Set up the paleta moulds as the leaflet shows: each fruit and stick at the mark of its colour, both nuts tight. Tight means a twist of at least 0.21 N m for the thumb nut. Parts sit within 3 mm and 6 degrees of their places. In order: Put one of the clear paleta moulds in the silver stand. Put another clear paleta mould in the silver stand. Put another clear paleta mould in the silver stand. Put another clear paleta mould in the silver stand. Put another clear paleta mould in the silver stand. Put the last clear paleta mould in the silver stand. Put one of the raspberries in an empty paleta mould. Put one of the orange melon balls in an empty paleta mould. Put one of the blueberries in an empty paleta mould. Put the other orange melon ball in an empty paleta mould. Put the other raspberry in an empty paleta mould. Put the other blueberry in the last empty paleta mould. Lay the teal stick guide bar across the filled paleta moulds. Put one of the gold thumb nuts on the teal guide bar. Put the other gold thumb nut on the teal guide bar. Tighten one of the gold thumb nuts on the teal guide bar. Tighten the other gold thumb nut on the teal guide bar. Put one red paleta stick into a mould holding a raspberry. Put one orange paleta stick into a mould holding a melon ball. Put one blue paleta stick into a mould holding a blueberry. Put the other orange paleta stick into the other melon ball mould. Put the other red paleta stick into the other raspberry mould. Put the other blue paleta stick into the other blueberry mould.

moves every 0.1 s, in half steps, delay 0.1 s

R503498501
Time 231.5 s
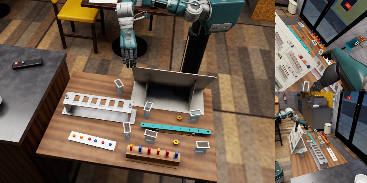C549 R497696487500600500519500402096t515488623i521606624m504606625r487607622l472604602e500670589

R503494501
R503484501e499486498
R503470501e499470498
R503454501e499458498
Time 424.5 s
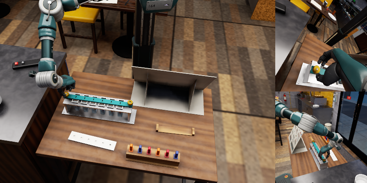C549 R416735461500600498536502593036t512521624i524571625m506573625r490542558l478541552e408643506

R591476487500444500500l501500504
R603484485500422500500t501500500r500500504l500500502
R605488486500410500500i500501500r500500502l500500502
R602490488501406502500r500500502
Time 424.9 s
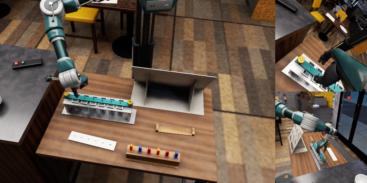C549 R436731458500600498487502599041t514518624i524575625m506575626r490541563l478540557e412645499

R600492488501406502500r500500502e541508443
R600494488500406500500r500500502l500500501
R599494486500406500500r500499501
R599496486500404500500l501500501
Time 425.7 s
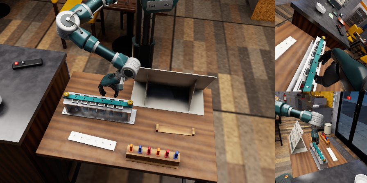C549 R477729453501600499400501509042t514518624i524576625m506575626r490540566l479540559e433649477

R604506487500426500500
R593512488499448498500
R571516492499472498500
R543518495500488500500
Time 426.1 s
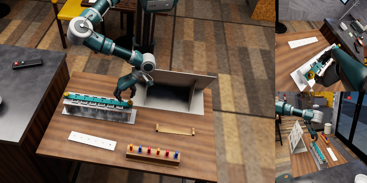C549 R495732450502600499405501470042t514518624i524576625m506575626r490540566l479539560e445650470

R519510500
R507502502
hold
hold
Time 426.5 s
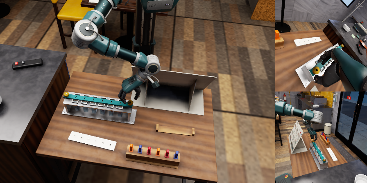C549 R497733450501600499405501468042t514518624i524576625m506575626r490540566l479539560e448651469

R501512504t501504500i500496500m500495500
R502524506498500501500t501510500i500490500m500489499
R502530506t500511500i500488500m500489499
R501526504t500509500i500495500m500495500
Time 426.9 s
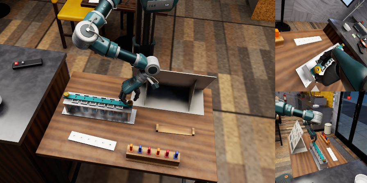C549 R498737450501600499405501468024t515526624i524567626m506565625r490540566l479539560e449653469

R501516502t500503500i500496500m500497500
Rt501504499i500497499m500497499
Rt502516494i499491497m499491496r500501498l500501498
Rt503527489i498487495m499487494r500500497l501500497
Rt502524492i498490497m500489496r500500497l501501497
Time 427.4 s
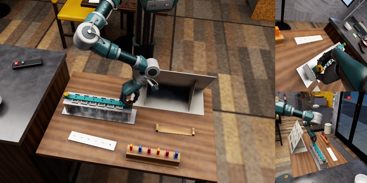C549 R497739450501600499405501468021t515528624i524563625m506564625r490540565l479539559e449654469

Rt502518495i499492498m500492497r500500497l501501497
Rt502521493i498491497m500490496r500500497
R501500502500502500500t502517495i499492498m500492497r500500497l500500498
R501500502500508500500t501515495i499493498m500493497r500500497l500500498
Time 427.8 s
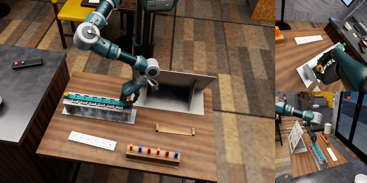C549 R498739450501600499405501468019t515529624i524563625m506564625r490540561l479540555e449654469

R501500502500532500500i499494498l500500498
R501500502499562498500t502517495i499493498m500492497r500501497l500501498
R501500502500592500500t502513497i499495499m500494498l500501498e521508493
R501500502500610500500t503517495i499494498m500492497
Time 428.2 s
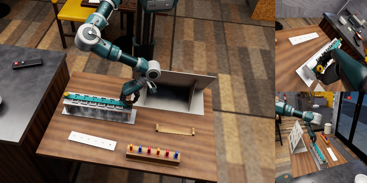C549 R497739450502600499401502490020t514528624i524563625m506564625r490540558l479541553e451657469

R503500501500618500500t503520494i498493498m499491497r499501499l500501499
R501500504499620498500t504521493i498491497m499490496
R501500504499620498500r499502499e482518515
R501500504500620500500t503520494
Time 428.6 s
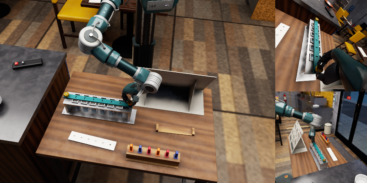C549 R497739450501600498431502572019t515529624i524563625m506564625r490542556l478542551e451661470

R501500504500620500500
R501500504499620498500
R501500504499620498500t502519494i499491497
R503500503499620498500t502518494i499492497m500491496
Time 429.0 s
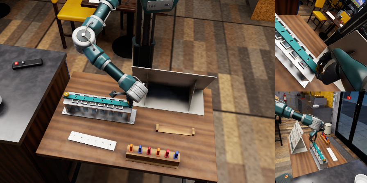C549 R497739450500600498498502600019t515529624i524563625m506564625r490543556l478542551e444663475

R503500503499620498500
R503500501497620499500
R503500501499620498500
R503500501499616498500t503520493i498491497
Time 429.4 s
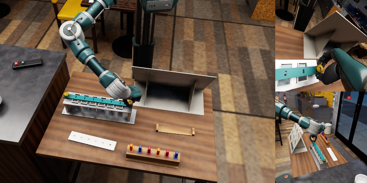C549 R497739450500600498580501560019t515529624i524563625m506564624r490543556l478542551e425662489

R503500501499602498500i498490497m500490496
R503498501499582498500t502521493
R503498503499548498500t501518495i498491498m500491497
Rt501514496i498493498m500493498
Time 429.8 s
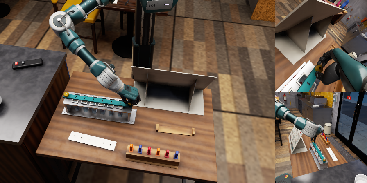C549 R497739450501600499600499498019t515529624i524563625m506564624r490543556l478542551e417658498

hold
Rt502513496i499494498m500494497
Rt501511497i499496499m500495498
R503500501498496501500t500504499i500498499m500498499
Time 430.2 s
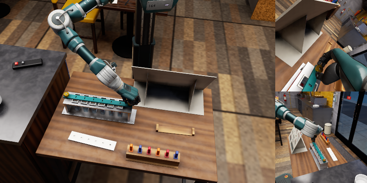C549 R497739450501600499600499495020t515528624i523563625m506564625r490543556l478542551e416658498

R501500502498488501500t500499500i500501500m500501500
R501500502501466502500t500499500i500501500m500501500
R501500502501440502500t500498500i500502500m500502500
R503500501501414502500t500498500i500502500m500502500
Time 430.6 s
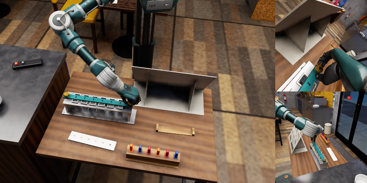C549 R497739450501600498598500518024t515526624i524566625m506566625r490543556l478542551e419660495

R503498501500398500500t500497500i500503500m500503500
R503498501500390500500
R501498504501386502500t500499500i500502500m500502500r500499502l500500502
R501498504501386502500r500498506l501498505
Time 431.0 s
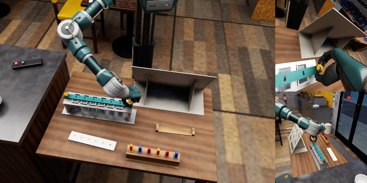C549 R497739450502600498561501580030t515524624i524569625m506569625r490543556l478542552e432664484

R501498504499386503500r500499504l501497504
R501500502499386503500l501498504
R501500502499386504500r501498503l500500503
R501498502499386504500i500501500r501498504
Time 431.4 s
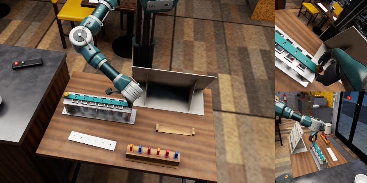C549 R497739450502600498485502599030t515524624i524569625m506569625r490541561l479539557e445664475

R503498501499384503500l500500502
R503498501499384503500r500500502e536468470
R501500502499386503500r499501502l500499501e529452469
R501500502499386503500
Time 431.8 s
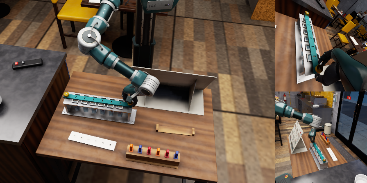C549 R497739450502600498424503565031t515524624i524570625m506569625r491539565l478539559e451661470

R501500504499388503500
R501498504499388503500
R501498504501394502500
R501498504501408502500
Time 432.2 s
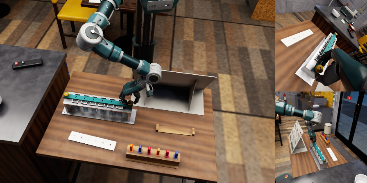C549 R497739450502600499402501483031t515524624i524570625m506569625r490540566l478539559e452652467

R503500503500426500500
R503500503500456500500e479494507
hold
R501498502498498501500
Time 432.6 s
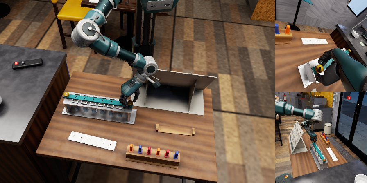C549 R498739450502600499414501450031t515524624i524570625m506569625r490540566l478539559e449649468

hold
hold
Rt500502500i500498500m500498500
R501500502502502499500t500504500i500496500m500496500
R501500502502504499500i500496500
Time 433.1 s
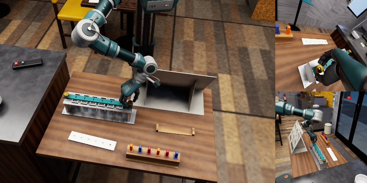C549 R498739450501600498414500449029t515525624i524569625m506568625r490540566l478539559e449650468

R503500503500510500500t500503500i500496500m500496500
R503500503498532501500t500499500i500501500m500501500l501500500
R503500501500560500500t501514497i499494499m500495498r500500498l501500499
R503498501500586500500t503526491i498488496m500488495r500500497l501500497
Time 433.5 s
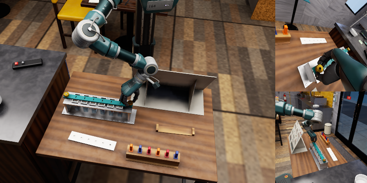C549 R498739450502600499409501458024t515527624i524566625m506565625r490540566l478539559e450651468

R501498502500602500500t504535485i498483494m499483493
R501498502500610500500t505534485m499484493r500500497l501500497
R499498503500614500500i498483494m500483493r500500497
R499498503500614500500t504530488i497484495m500485494l501501498
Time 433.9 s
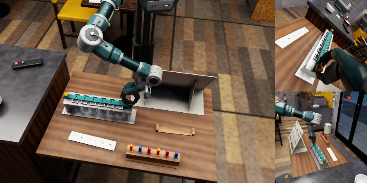C549 R498740450501600499403502524018t515530623i524564625m505564624r490540563l479539556e453657468

R499498503500614500500t503527490i497486496m500486495r500500497l500500498
R501498502499614498500t503524491i497489496m499488495l500500498
R501500504499614498500t503520493i498491497m500491496r500501497l500500498
R501500504499612498500t502516495i499492497m500492497l500501498
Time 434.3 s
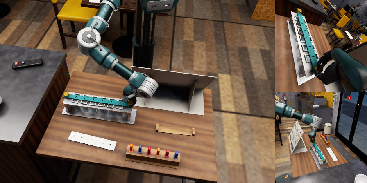C549 R497739450501600499459502591019t515530624i524564625m506564625r490540559l479539553e448663473

R501498504500612500500t501514496i499493498m500493497r500501498e446502532
R501498504500614500500r500501499l500501499
R501500504500614500500t501516495r500501499l500501499
R501500504499614498500t502517495i499492498m500492497r500501499
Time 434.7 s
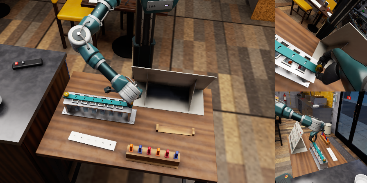C549 R497739450500600499528501596020t515529624i524564625m506564625r490541557l478540552e439663478

R501498504497614499500t502519494i499491497r500501499
R501498504497612499500t502521493i498490497m500491496r499501499l500501500
R501500504497608499500r499502499
R503498503497594499500i498491497
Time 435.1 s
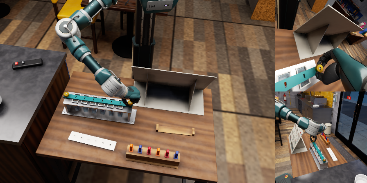C549 R497739450500600499592500538020t515529624i524564625m506564625r490542556l478542551e421661493

R503498503497574499500
R503498503499544498500
hold
hold
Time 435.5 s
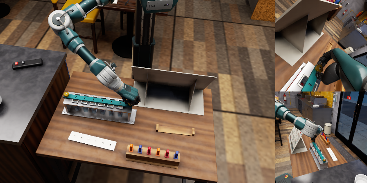C549 R497739450501600499600499495020t515529624i523564625m506564625r489543556l478542551e416658498

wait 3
R505498502
hold
hold
R505498502498496501500t503516495i499493498m500493497
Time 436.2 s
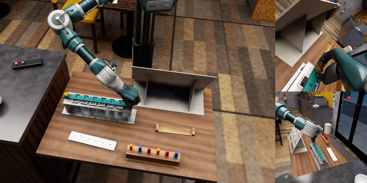C549 R497739450502600499600498495020t515529624i523564625m506564624r489543556l478542551e416658498

R505498502498488501500t501506498i500498499m500497499
R503498503500466500500t500499500i500501500m500501500
R503498503501440502500t499499500m500502500
R503498503501414502500t499499500i500502500m500502500
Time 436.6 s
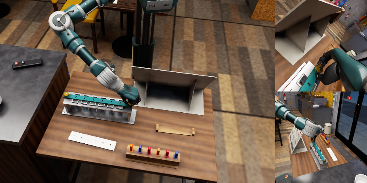C549 R497739450501600499599499517023t515526624i524565625m506565625r489543556l478542551e419660495

R503498503500398500500t499499500i500503500m500503500
R503498501500388500500t499498500e570514435
R501500502501386502500
R501500502501384502500
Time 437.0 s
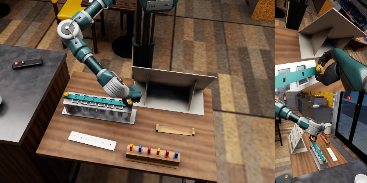C549 R497739450501600498568500573028t515524624i524567625m506568625r489543556l478542551e428663486

R501500504501384502500i500501500m500501500r500498502l500499502
R501498504501386502500r500499504l500499503
R499498503499386503500i500502500r500498507l501498505
R499498503499386503500m500501500l501499503
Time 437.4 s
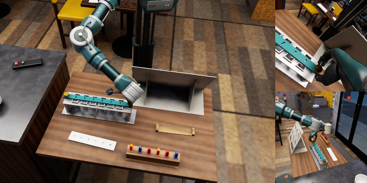C549 R498739450502600499485502599030t514524624i524569625m506569625r490542560l478541554e446663474

R501500502499384503500r500500503l501498503
R501500502499384503500t501500500r500500502l501499503e536478475
R501500502499386503500r500500502
R501498502499386503500
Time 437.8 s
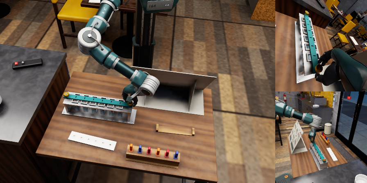C549 R498740450502600499418503558031t515524624i524570625m506569625r490541564l479539558e452659469

R501498502499386503500r500500502l500500501
R503498501499388503500r500499501l500500501
R501500504500394500500
R501500504500408500500
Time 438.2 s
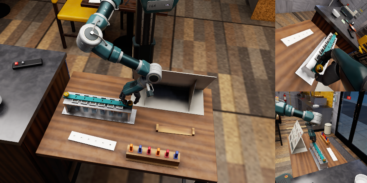C549 R498740450502600499402502482031t515524624i524570625m506569625r490540566l479539559e451654468

R501498504498426501500
R503498503498456501500
hold
hold
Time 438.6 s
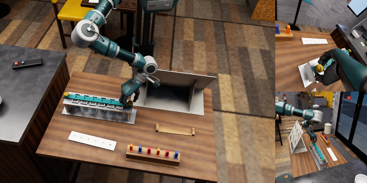C549 R498739450502600499414501449031t515524624i524570625m506569625r490540566l479539559e448651468

hold
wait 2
R499500503
hold
hold
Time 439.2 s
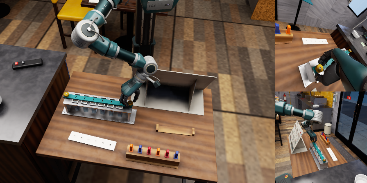C549 R498739450502600499414501450031t515524624i524570625m506569625r490540566l479539559e448651468

hold
Rt500502500i500499500m500499500
Rt500504500i500497500m500496500
R503498501501502502500
R503498501501510502500t500504500i500497500m500496500
R503500501500534500500t500501500i500497500m500496500
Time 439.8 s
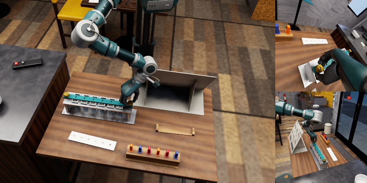C549 R498739450502600499413501450025t515527624i524567625m506566625r490540566l479539559e448651468

R501500502500560500500t500499500i500497500m500501500
R501500502500586500500t500501500i500501500m501500500
R503500501500602500500t502516496i499496499m500493498r500500499l500500499
R501500504500610500500t503530489i498488496m499486494r500500497l501500497e513522502
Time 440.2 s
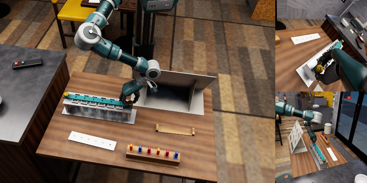C549 R498740450502600499400501495024t515527624i524566625m507566625r490540566l479539559e452657468

R499498504500612500500t505535484i498483494m499482492e509502497
R499498503500612500500t504532487i498485495m499484493r500500497l501501497
R499498504500614500500t503530487i498485495r500500497l501501498
R499498504500614500500t503528489i498486496m499485494l500501498
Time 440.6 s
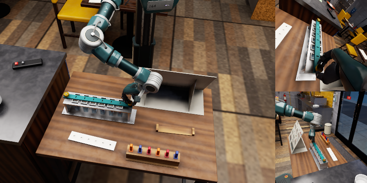C549 R498740450501600499427501568019t515531624i524564625m506564625r490540562l479540556e452659469

R501498504499614498500t502525490i498488496m500488495r500500497l500500498
R501498504499612498500t502523492i498490497m500489496l500500498
R502498506499612498500t501520493i498491497m500491496r500501497l500501498
R502500506500614500500t501518495i498493498m500492497l500501498
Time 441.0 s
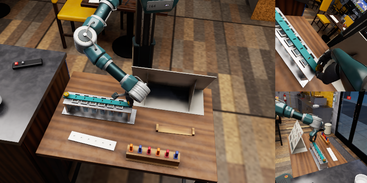C549 R497740450501600499498501600019t515530624i524564625m506564625r490540559l479540553e443662475

R502500506500614500500t501516495i498494498r500501498
R501498504498614501500t501516495i499494498m500493497r500501499l500501499
R503500503497612499500
R503500503497612499500t502518495i499493498m500492497r500501499
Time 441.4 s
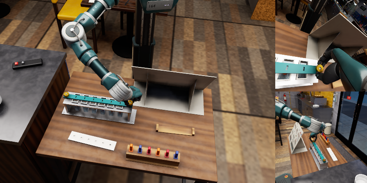C549 R497740450500600499571501571020t514529624i524564625m506564625r490541557l478541551e428661486

R503498503497608499500t502519494i499492498m499491497r500501499
R503498503497594499500t502520494r500501499
R503498503499574498500
R505498502499544498500
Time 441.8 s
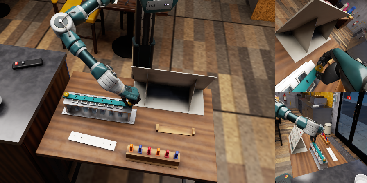C549 R497739450500600499599500514020t514529624i524564625m506564625r490542556l478542551e419658494

hold
Rt502518494i498493498
hold
R503498503500500500500t502518495i498494498m500493497
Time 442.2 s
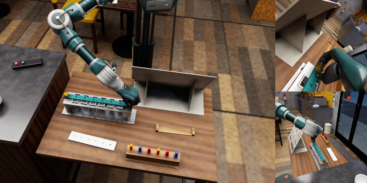C549 R497739450501600499600499495020t515529624i524564625m506564625r490543556l478542551e417657497

Ri499494498
hold
hold
R503498501498494501500t501515496m500494498
R503498503498486501500t500506498i500498499m500497499
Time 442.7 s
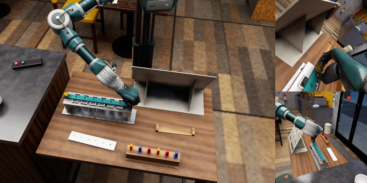C549 R497739450501600499600499494020t515529624i523564625m506564625r490543556l478542551e417657497

R505498502500464500500t500499500i500501500m500501500
R503500501500438500500t500499500
R503500501500414500500t499499500i500502500m500502500
R503500503500398500500t499499500i500502500m500503500
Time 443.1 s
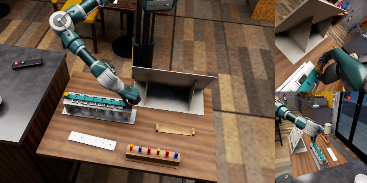C549 R497739450501600499597499525023t515527625i524565625m506565625r490543556l478542551e422660492

R503498503500388500500t499497500i500503500m500503500
R501498504501384502500
R501498502501384502500i500501500
R501498502501384502500m500501500r500500503l501498502
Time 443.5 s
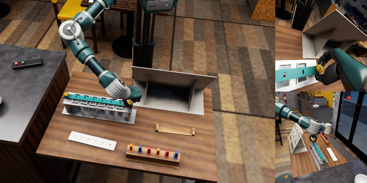C549 R497740450501600498552501585029t515524625i524568625m506568625r490543556l478542551e436663480

R501498502501384502500i500501500r500499504l501498503
R499498503499384503500m501501500r500497504l500498506e562488459
R499498503499384503500r500498505
R501498502499384503500r500500504l500499503
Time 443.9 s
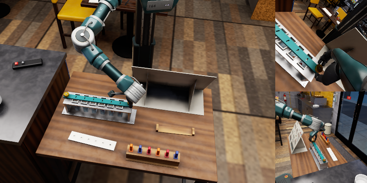C549 R497740450502600498475502597031t514524625i524569625m506569625r490540560l478539556e448661472

R501500504501386502500r500500504l501500502
R501498502501386502500l501500502
R501498502499386503500r500500502
R501498502499386503500
